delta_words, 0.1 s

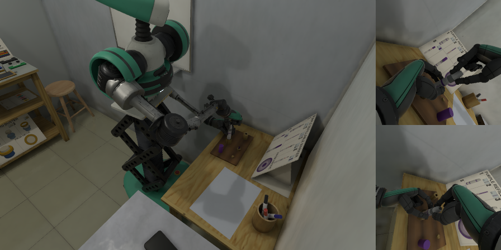R 248 777 884, 6 100 3, 90 -7 44, 8, tips 12 26 125, 18 53 126, 6 45 69, -10 42 62, -22 41 56. L 248 833 887, 25 0 -97, -97 -1 -25, 15, tips 15 -28 124, 24 -58 125, 6 -59 125, -10 -43 56, -22 -42 51. Base. Camera 916, 1 66 75, 100 -1 0

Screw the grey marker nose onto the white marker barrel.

R left 1 tipaway 0 close 8t504502499i498505500m500500500r500500499l500500500 L away 1 tipaway 0 close 15t502483495i498510497m499509496r500501500l500500500 B500500500
